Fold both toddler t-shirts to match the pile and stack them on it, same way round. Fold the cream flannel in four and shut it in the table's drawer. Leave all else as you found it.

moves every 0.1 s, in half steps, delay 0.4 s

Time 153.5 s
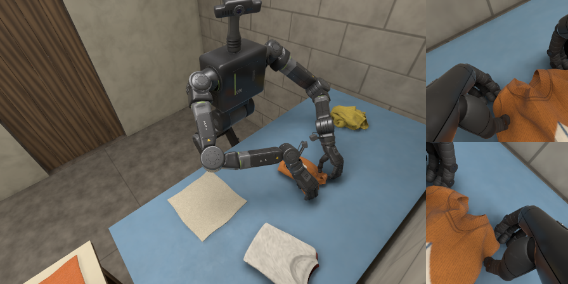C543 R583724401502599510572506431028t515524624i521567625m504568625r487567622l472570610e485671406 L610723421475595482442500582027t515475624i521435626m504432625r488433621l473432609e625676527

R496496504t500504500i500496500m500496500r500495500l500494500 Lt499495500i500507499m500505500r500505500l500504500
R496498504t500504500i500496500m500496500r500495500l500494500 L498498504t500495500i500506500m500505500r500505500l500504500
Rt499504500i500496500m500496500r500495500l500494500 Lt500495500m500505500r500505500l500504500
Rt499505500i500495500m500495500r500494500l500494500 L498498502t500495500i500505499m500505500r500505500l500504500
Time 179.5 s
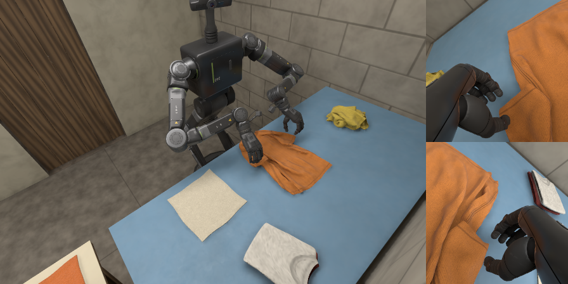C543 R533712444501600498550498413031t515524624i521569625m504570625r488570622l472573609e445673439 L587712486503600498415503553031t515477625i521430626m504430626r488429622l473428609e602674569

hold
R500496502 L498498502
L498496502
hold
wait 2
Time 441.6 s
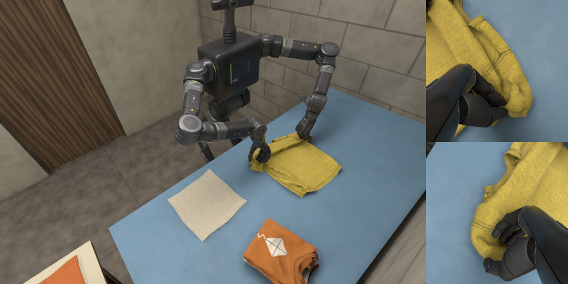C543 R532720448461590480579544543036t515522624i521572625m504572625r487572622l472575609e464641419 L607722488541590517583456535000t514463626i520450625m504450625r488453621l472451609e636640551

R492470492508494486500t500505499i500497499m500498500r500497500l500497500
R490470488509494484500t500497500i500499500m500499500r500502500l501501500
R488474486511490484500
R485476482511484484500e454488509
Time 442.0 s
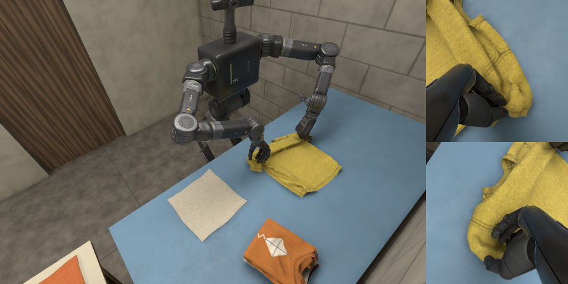C543 R532716447468593481580537546028t515527624i521570625m504570625r487567622l472570609e459640419 L607722488541590517583456535000t514463626i520450625m504450625r488453621l472451609e636640551

R485480478513482484500l500501500e456488509
R485480474513480484500
R485482472513480484500
R483484471512480486500
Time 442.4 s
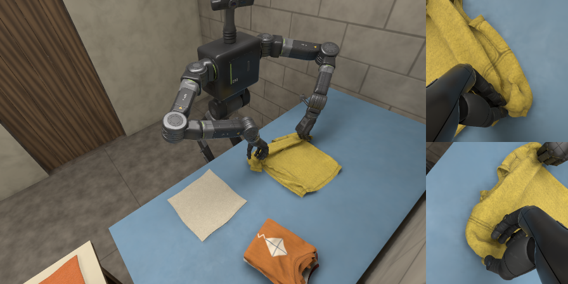C543 R530711444479597486580525554030t515525624i521569625m504569625r487569622l473571609e449638421 L607722488541590517583456535000t514463626i520450625m504450625r488453621l472451609e636640551

R483488471512482488500
R485492472510484488500 L500498502
R489496476510488490500
R491496480508490492500
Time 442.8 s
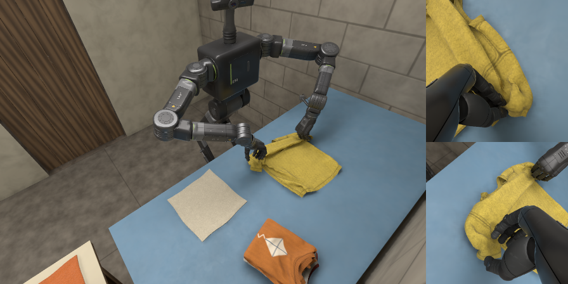C543 R527708438493600494573509568030t515525624i521569625m504569625r487569622l473571609e441637423 L607722487541590517583456535000t514463626i520450625m504450625r488453621l472451609e636640551

R494498488
hold
hold
hold
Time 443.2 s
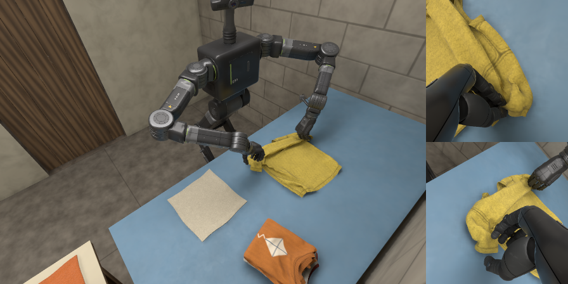C543 R526707434500600500568501573030t515525624i521569625m504569625r487569622l473571609e438638424 L607722487541590517583456535000t514463626i520450625m504450625r488453621l472451609e636640551

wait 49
R502504504500496500500
R506510506500492498500
R510518510502490498500
R512522510502488498500
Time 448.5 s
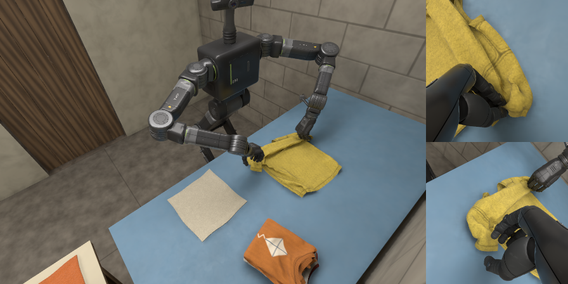C543 R525707433500600500567500574030t515525624i521569625m504569625r487569622l473571609e438638425 L607722487541590517583456535000t514463626i520450625m504450625r488453621l472451609e636640551

R512526510504486498500
R512526510504486498500
R510522510502490498500
R508516508500492498500
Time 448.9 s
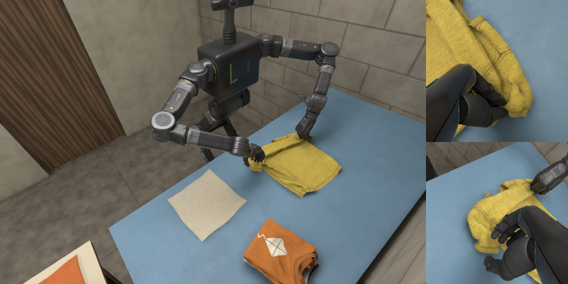C543 R527710435501600501563499578030t515525624i521569625m504569625r487569622l473571609e441640424 L607722487541590517583456535000t514463626i520450625m504450625r488453621l472451609e636640551

R504508504
R500502504500498500500
hold
hold
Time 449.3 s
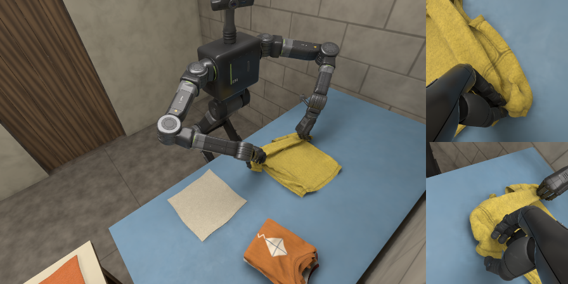C543 R529715436502600503556496583030t515525624i521569625m504569625r487569622l473571609e445643423 L607722487541590517583456535000t514463626i520450625m504450625r488453621l472451609e636640551

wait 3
R500504502
R500510502
R500516502e508502498
R502518502
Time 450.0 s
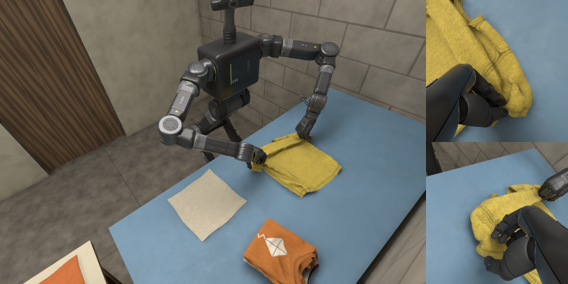C543 R529716436502600503556496583030t515525624i521569625m504569625r487569622l473571609e446644423 L607722487541590517583456535000t514463626i520450625m504450625r488453621l472451609e636640551

R502520502
R500522502502500500500
R500518502
R502512502
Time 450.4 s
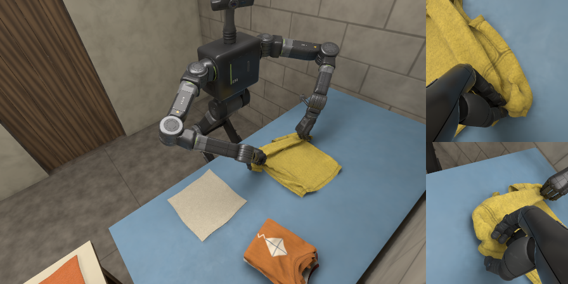C543 R530719436502600503556496583030t515525624i521569625m504569625r487569622l473571609e447644423 L607722487541590517583456535000t514463626i520450625m504450625r488453621l472451609e636640551

R500506504
hold
hold
hold
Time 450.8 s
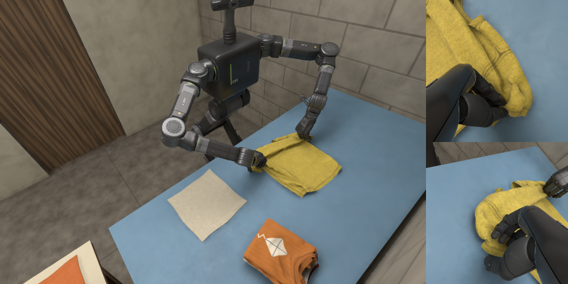C543 R530723436502600504556495583030t515525624i521569625m504569625r487569622l473571609e448646423 L607722487541590517583456535000t514463626i520450625m504450625r488453621l472451609e636640551

hold
R500500502
hold
R500502502
hold
R500502502
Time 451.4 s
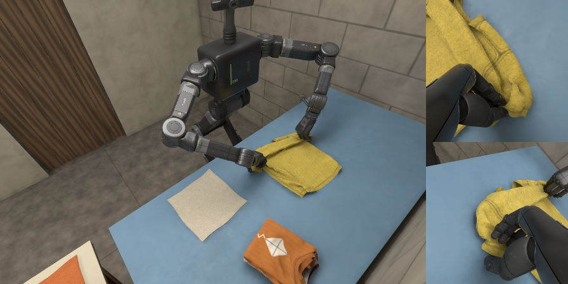C543 R530723436502600504556495583030t515525624i521569625m504569625r487569622l473571609e448647423 L607722487541590517583456535000t514463626i520450625m504450625r488453621l472451609e636640551

R500502502
hold
R498500502
hold
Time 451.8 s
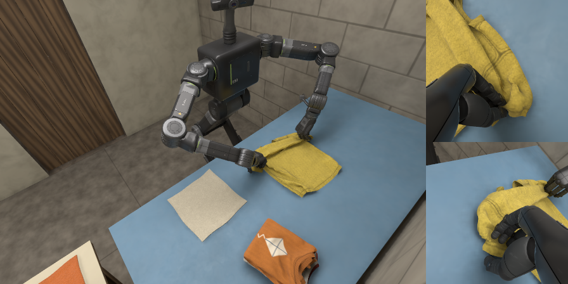C543 R530724436502600504556495583030t515525624i521569625m504569625r487569622l473571609e448647423 L607722487541590517583456535000t514463626i520450625m504450625r488453621l472451609e636640551

R498502502
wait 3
Rr500499500
R500500502t500504500i500496500m500495500r500495500l500495500
R500500504
R502500506i500496500m500495500r500495500l500495500
R502500506t500503500i500496500m500495500r500495500l500495500
R502500506t500503500i500496500m500495500r500495500l500495500
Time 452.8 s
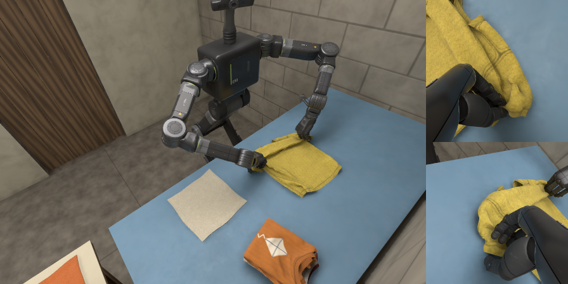C543 R530724437502600504556495583029t515525624i521569625m504569625r487569622l473571609e449647423 L607722488541590517583456535000t514463626i520450625m504450625r488453621l472451609e636640551

R502500506t500503500i500496500m500495500r500495500l500495500
Rt500504500i500496500m500495500r500495500l500494500
R502502506i500496500m500495500r500495500l500495500
R502500506t499504500i500496500m500495500r500494500l500494500
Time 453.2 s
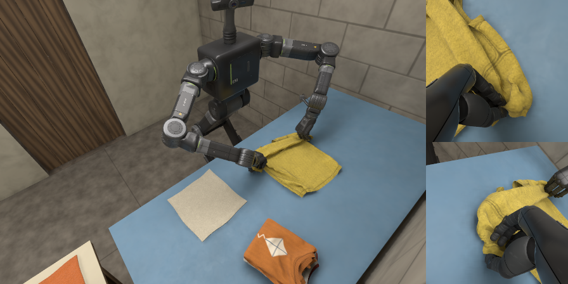C543 R531724437502600504556495583019t515529624i521564625m504562625r487562622l472564609e449647423 L607722488541590517583456535000t514463626i520450625m504450625r488453621l472451609e636640551

R502500506t499504500i500496500m500495500r500494500l500494500
R500502504t500504500i500496500m500495500r500494500l500494500
Rt500505500i500496500m500494500r500494500l500495500
R498500502t500505500i500495500m500494499
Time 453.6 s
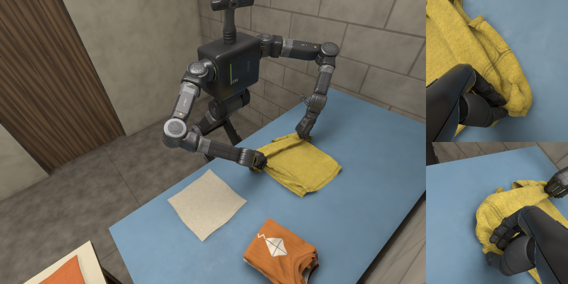C543 R531724438502600504556495583010t515533624i521559625m504557625r487556622l472557609e449648423 L607722488541590517583456535000t514463626i520450625m504450625r488453621l472451609e636640551

Rt500506500i500495500m500494499
R498502500t500507499i500495499
Rt500503499i500494499
Rt501509497i500496498
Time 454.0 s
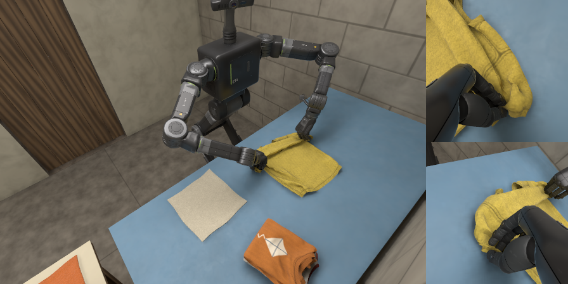C543 R532724439502600504556495583002t515536625i521554625m504551626r487548622l472550610e449648423 L607722488541590517583456535000t514463626i520450625m504450625r488453621l472451609e636640551

Rt501515495i499493497m501495497
Rt502522493i499491497m501494497
Rt502521493
Ri499490496
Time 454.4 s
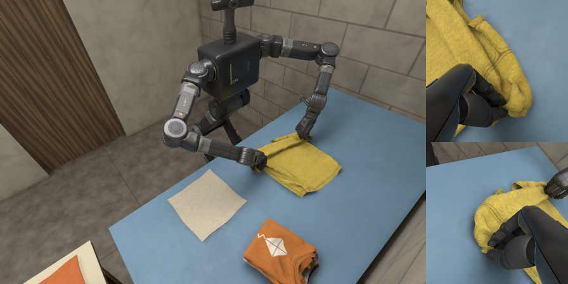C543 R532724439502600504556495583000t515536626i521551626m504550626r487547622l472549610e449648423 L607722488541590517583456535000t514463626i520450625m504450625r488453621l472451609e636640551

Rt502521493m500492497
hold
hold
hold
